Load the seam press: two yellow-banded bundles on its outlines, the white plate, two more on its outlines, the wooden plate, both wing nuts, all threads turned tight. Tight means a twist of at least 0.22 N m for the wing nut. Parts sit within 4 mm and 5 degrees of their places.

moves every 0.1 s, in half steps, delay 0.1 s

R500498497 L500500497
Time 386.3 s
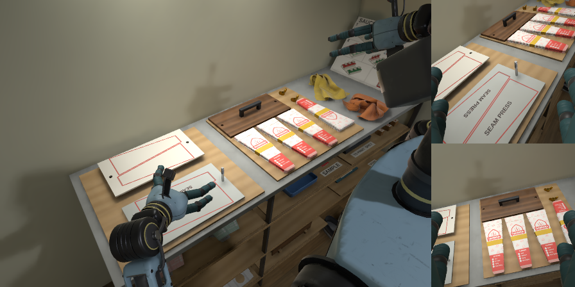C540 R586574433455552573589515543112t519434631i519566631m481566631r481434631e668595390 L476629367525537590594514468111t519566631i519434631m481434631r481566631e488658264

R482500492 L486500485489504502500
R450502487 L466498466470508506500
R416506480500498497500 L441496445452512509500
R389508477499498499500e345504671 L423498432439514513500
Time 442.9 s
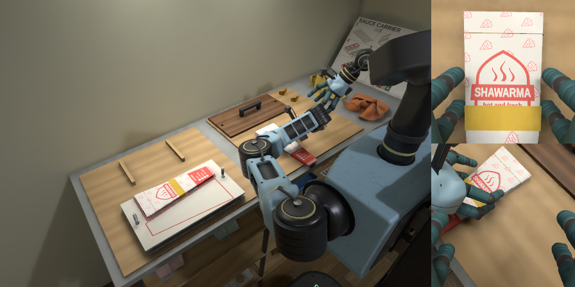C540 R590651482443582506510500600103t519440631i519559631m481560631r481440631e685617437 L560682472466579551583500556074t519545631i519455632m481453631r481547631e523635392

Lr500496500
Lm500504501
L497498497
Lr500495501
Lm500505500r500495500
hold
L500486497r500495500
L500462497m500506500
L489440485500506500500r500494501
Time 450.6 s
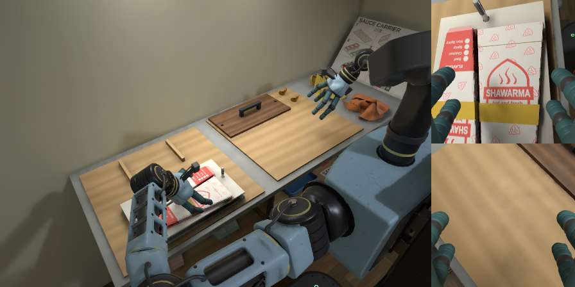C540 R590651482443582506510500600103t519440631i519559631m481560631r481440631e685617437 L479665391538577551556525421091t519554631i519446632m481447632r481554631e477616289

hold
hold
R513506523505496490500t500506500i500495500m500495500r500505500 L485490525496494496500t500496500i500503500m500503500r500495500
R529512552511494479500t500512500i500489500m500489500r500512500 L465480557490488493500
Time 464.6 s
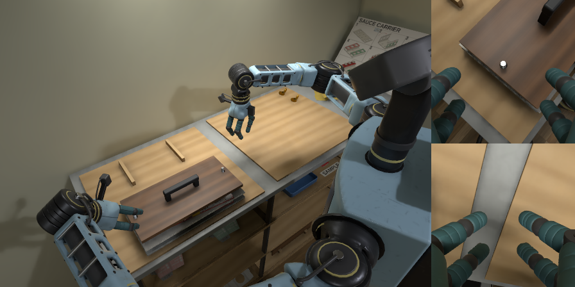C540 R519661461500600502565498576029t519477631i519523631m481522631r481477631e594617473 L432655364515582556597500474080t519548631i519452631m481452631r481547631e480623283

R608518629494578508500
R607516627495576510500
R607516627498576510500
R608516626500576511500
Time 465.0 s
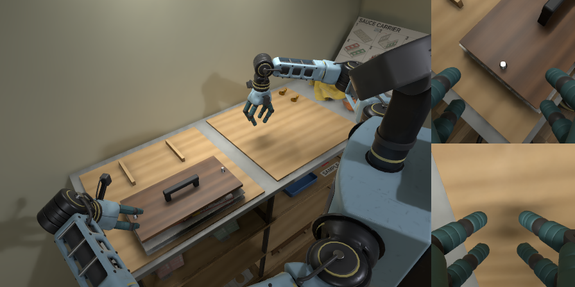C540 R537664484495600498592505538029t519477631i519523631m481522631r481477631e615619473 L432655364515582556597500474080t519548631i519452631m481452631r481547631e480623283

R608516626500576511500
R607516625500576511500
R607516625504576510500
R605516623507578510500
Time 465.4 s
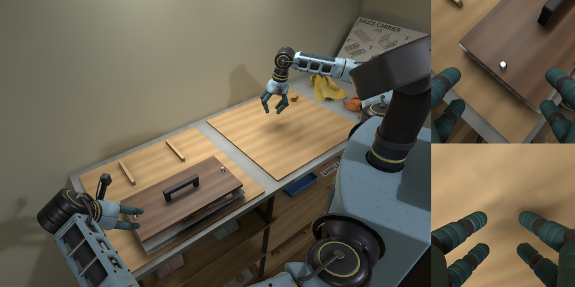C540 R556667506488599501599512493029t519477631i519523631m481522631r481477631e630619470 L432655364515582556597500474080t519548631i519452631m481452631r481547631e480623283

R604516624508578509500
R604516624508576509500
R604516624508576509500
R600518620508572509500
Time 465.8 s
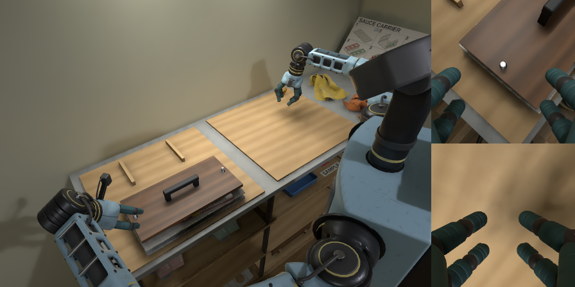C540 R574670528484598510584519449029t519477631i519523631m481522631r481477631e636618467 L432655364515582556597500474080t519548631i519452631m481452631r481547631e480623283

R581524597507560507500
R558530569507544505500
R531522537
R512512513504510502500
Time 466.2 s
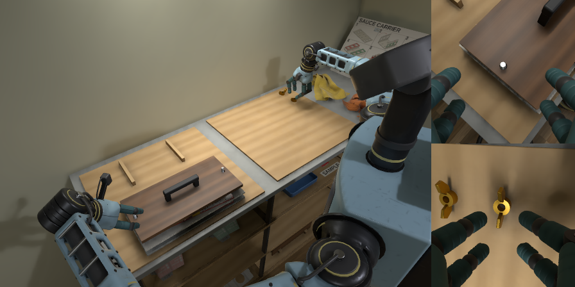C540 R589675547485597519559524423029t519477631i519523631m481522631r481477631e633619468 L432655365515582556597500474080t519548631i519452631m481452631r481547631e480623283

R501502501503502500500
hold
hold
hold
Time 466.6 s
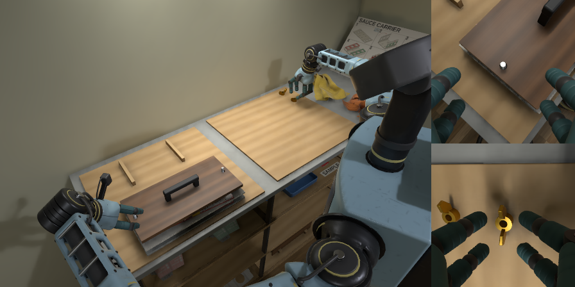C540 R591676549485597521555526420029t519477631i519523631m481522631r481477631e633620469 L432655364515582556597500474080t519548631i519452631m481452631r481547631e480623283

hold
R499498496
R497498494
R497498494
hold
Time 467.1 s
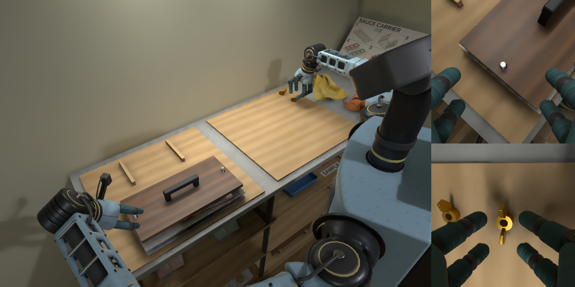C540 R590676549485597521555526421029t519477631i519523631m481522631r481477631e633620469 L432655364515582555597500474080t519548631i519452631m481452631r481547631e480623283

hold
hold
R497508500500502500500t500504500i500495500m500495500r500504500
R497520503
R496528504i500495500r500504500
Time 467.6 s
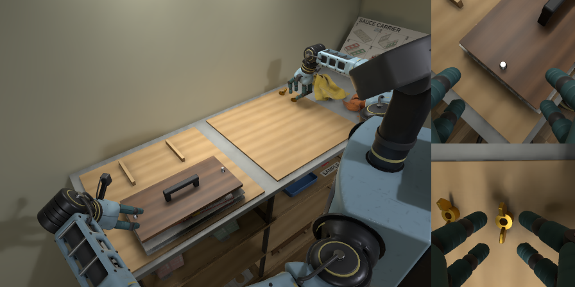C540 R590677549486597521555526420028t519478631i519522631m481522631r481478631e633620469 L432655364515582556597500474080t519548631i519452631m481452631r481547631e480623283

R498528504t500504500i500495500m500495500r500504500
R497520503t500504500i500495500m500495500r500504500
R499512501i500495500r500504500
R500506500t500504500i500495500m500495500r500504500
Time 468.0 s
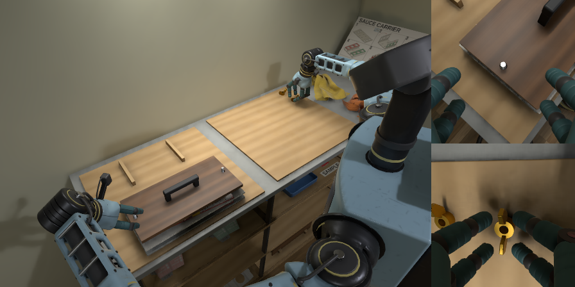C540 R589682550486597521554525420017t519483631i519516631m481516631r481483631e631621469 L432655365515582555597500474080t519548631i519452631m481452631r481547631e480623283

Rt500504500i500495500m500495500r500504500
Ri500495500m500495500r500504500
R500500497t500504500i500495500m500495500r500504500
Rt500504500i500495500m500495500r500504500
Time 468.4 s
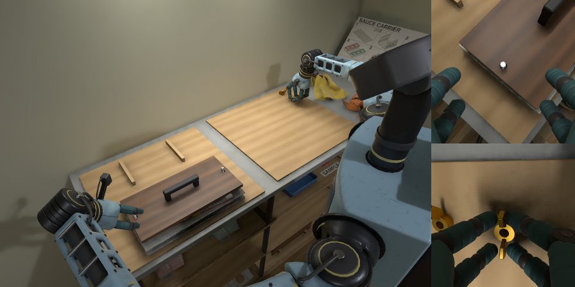C540 R589683550486597521554525420007t519488631i519511631m481510631r481487631e630621470 L432655364515582556597500474080t519548631i519452631m481452631r481547631e480623283

Ri500495499m500495500r500504500
Rt500503499i500493497m500494498r500506498
R501494499t500510495i500482490m500483491r500518491
R501474499t500518490i500472482m500474482r500528483
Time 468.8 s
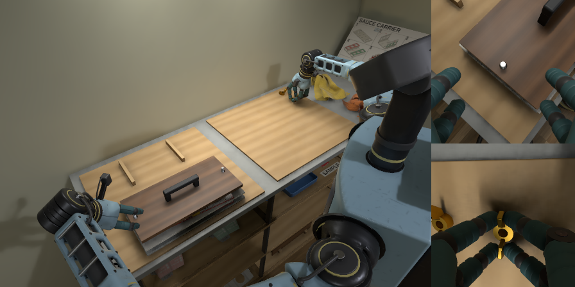C540 R589683550486597521554525420003t519489631i519508632m481508632r481489631e630621470 L432655364515582556597500474080t519548631i519452631m481452631r481547631e480623283

R497452494t500519489i500471480m500472480r500529481
R484436471500492500500t500517491m500472481r500527483
R467436443500480497500
R444450407500466494500
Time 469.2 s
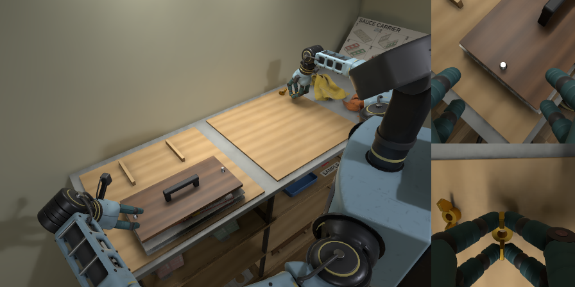C540 R588677549486597521555525421000t519492629i519506631m481506630r481491630e632620469 L432655365515582555597500474080t519548631i519452631m481452631r481547631e480623283

R425466381499454493500i500472481
R415478364499448493500
R411484356498446491500
R410486355498446491500
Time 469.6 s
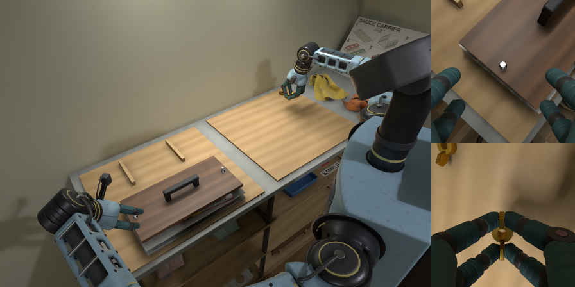C540 R577670531485597518573523436000t519492629i519506630m481506630r481491630e639617466 L432655364515582555597500474080t519548631i519452631m481452631r481547631e480623283

R410486355498446491500
R411486356496446493500
R411486356495446491500
R411488356496446490500
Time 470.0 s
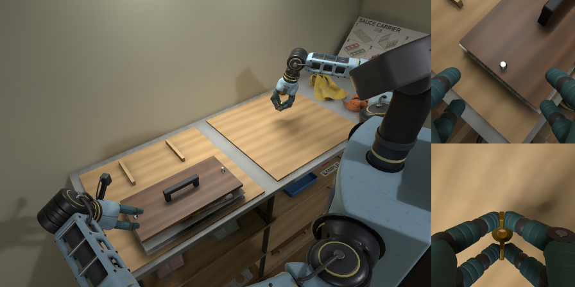C540 R561667506485598513591519463000t519492629i519506630m481506630r481491630e639617466 L432655364515582555597500474080t519548631i519452631m481452631r481547631e480623283

R411486356498446491500e431506528 Le499500501
R411486356498446491500e418504529 Le499500501
R411484356498446491500e404502529
R411486356498446491500e386502527
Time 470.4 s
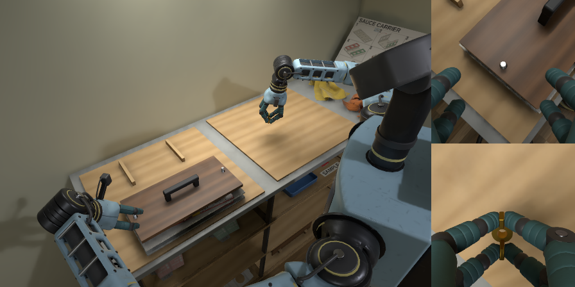C540 R545665482488599508599513493000t519492629i519506630m481506630r481491630e628619470 L432655364515582555597500474080t519548631i519452631m481452631r481547631e480623283

R411486356498446491500
R411486356498446491500
R411486356498446491500
R411486356498446491500
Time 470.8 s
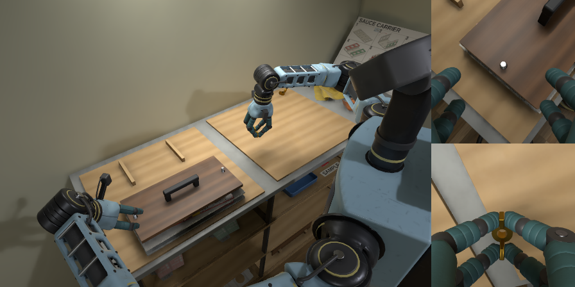C540 R530663457492600504597507525000t519492629i519506630m481506630r481491630e608619474 L432655364515582556597500474080t519548631i519452631m481452631r481547631e480623283

R411486356496446493500
R412486355496446493500e349488452 Le497500506
R415488361496448493500
R432502388497458494500
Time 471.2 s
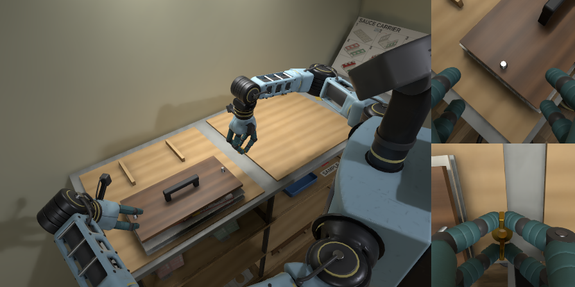C540 R514661432497600501584502554000t519492629i519506630m481506630r481491630e581618469 L432655364515582555597500474080t519548631i519452631m481452631r481547631e480623283

R454516420499470496500
R478520458
R492512483499494501500
hold
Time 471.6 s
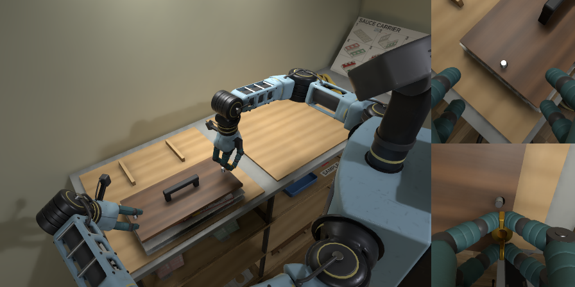C540 R504662416501600500571499570000t519492629i519506630m481506630r481491630e566618461 L432656364515582556597500474080t519548631i519452631m481452631r481547631e480623283

hold
hold
hold
hold
R504500502
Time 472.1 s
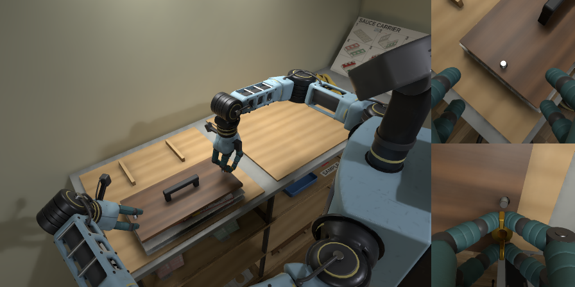C540 R504663416500600500571500571000t519492629i519506630m481506630r481491630e566618461 L432655364515582556597500474080t519548631i519452631m481452631r481547631e480623283

R506500503
hold
hold
hold
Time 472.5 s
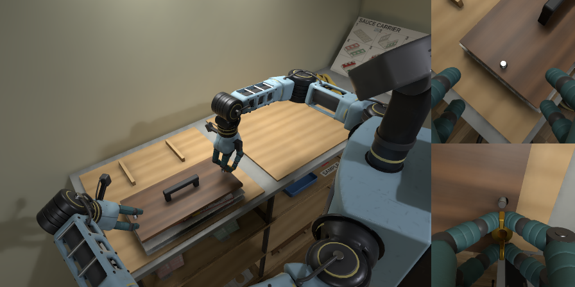C540 R504663416500600500571500571000t519492629i519506630m481506630r481491630e566618461 L432655364515582556597500474080t519548631i519452631m481452631r481547631e480623283

R494500511
R485502519
R479504525
R481506523
R487504515
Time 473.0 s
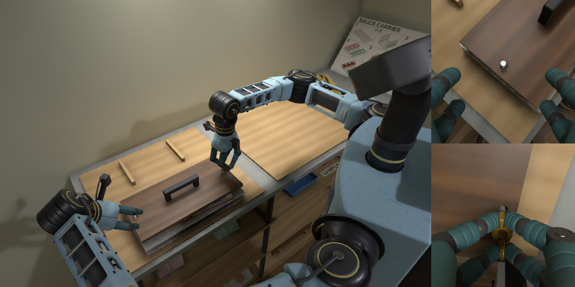C540 R502663419500600499571500571000t519492629i519506630m481506630r481491630e566618461 L432655364515582556597500474080t519548631i519452631m481452631r481547631e480623283

Rt500516492m500472480
hold
hold
hold
R503500500
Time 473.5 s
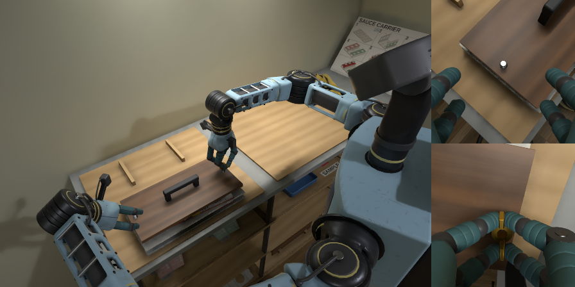C540 R500664421500600500571500571000t519492629i519506630m481506630r481491630e565619460 L432655364515582556597500474080t519548631i519452631m481452631r481547631e480623283

R503504500501500499500
R503508500
R503510500
R503510500
R503510500
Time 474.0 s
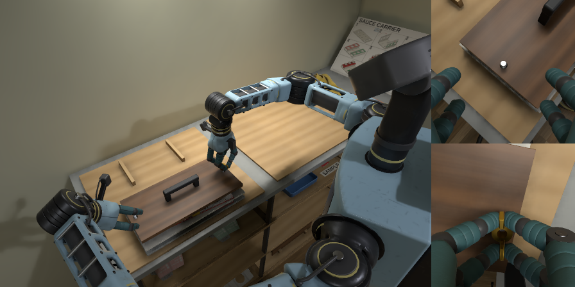C540 R500665421501600500571499571000t519492629i519506630m481506630r481491630e565619460 L432655364515582556597500474080t519548631i519452631m481452631r481547631e480623283

R503510500
R503510500500506500500
R503508500501532501500
R503504500501566501500
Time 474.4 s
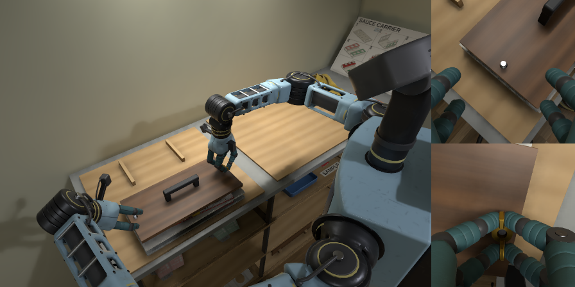C540 R500667420501600500571499570000t519492629i519506630m481506630r481491630e565620460 L432655364515582556597500474080t519548631i519452631m481452631r481547631e480623283

R503502500500594500500
R503502500500602500500
R503502500500576500500
R503502500500540500500
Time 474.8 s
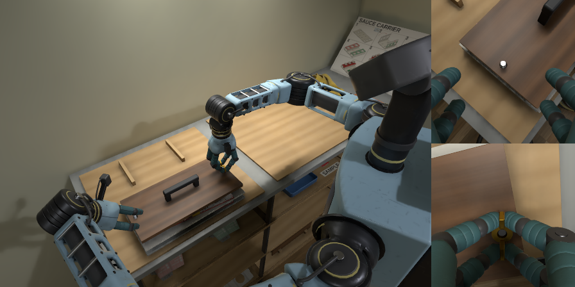C540 R500667420500600500595500531000t519492629i519506630m481506630r481492630e565620460 L432655364515582556597500474080t519548631i519452631m481452631r481547631e480623283

hold
hold
hold
Rt500512494i500478487m500477486r500520489
